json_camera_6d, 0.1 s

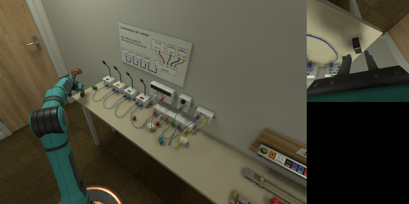R -646 -100 1305, -6 25 97, -100 -2 -6, 40. Base. Camera 880, 5 -76 -65
{"arm": {"position": [-0.646, -0.100, 1.305], "rotation": [-0.003, 0.968, -0.250, -0.998, -0.018, -0.056], "gripper": 0.040}, "base": [0.000, 0.000, 0.000]}

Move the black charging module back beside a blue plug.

{"arm": {"position": [-0.647, -0.094, 1.324], "rotation": [-0.001, 0.969, -0.246, -0.998, -0.016, -0.060], "gripper": 0.040}, "base": [0.000, 0.000, 0.000]}
